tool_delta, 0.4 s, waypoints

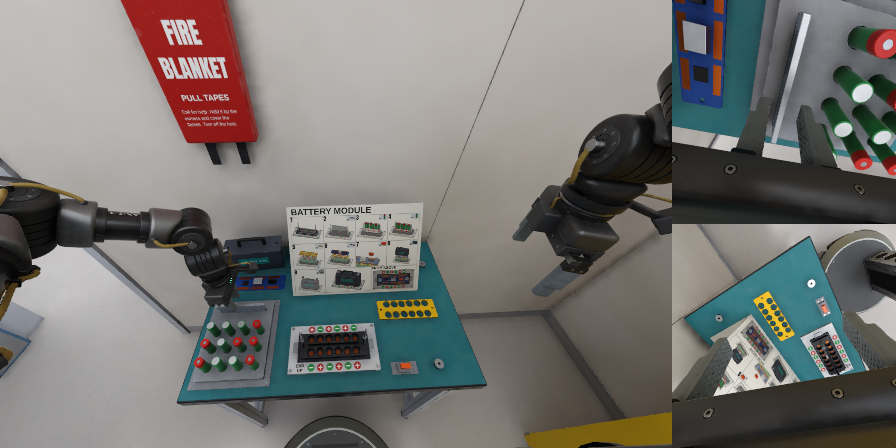R 344 339 253, 0 100 0, -25 0 -97, 110. L -299 649 335, 0 100 0, 5 0 -100, 28. Base. Head -2 45. Camera 714, 0 70 71, 100 0 0

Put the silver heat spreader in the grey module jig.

R500500500 L500500530500500499500 B500500499
